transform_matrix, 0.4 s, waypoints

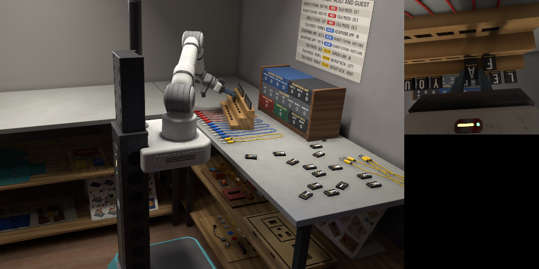R 565 518 114, 84 -26 -47, 29 96 0, 31. Base. Camera -491 -1542 796, 36 85 -38, 92 -38 3
matrix: -0.453 0.291 0.842 0.565 0.140 0.957 -0.255 0.518 -0.880 0.002 -0.474 0.114; gripper: 0.031
base: 0.000 0.000 0.000

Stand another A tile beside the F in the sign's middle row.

matrix: -0.452 0.299 0.840 0.565 0.142 0.954 -0.263 0.518 -0.880 0.000 -0.474 0.094; gripper: 0.022
